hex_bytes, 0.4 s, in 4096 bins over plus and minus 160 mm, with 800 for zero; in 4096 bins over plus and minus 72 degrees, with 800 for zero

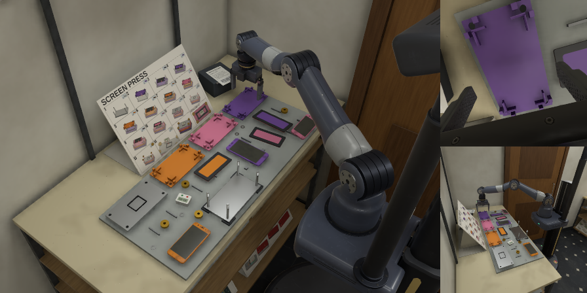R 97 1073 1381, 1 100 0, 80 -1 -60, 110. Base. Camera 1153, 0 71 71, 100 1 0

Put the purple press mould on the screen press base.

7F37FC8578057FB800000800800800
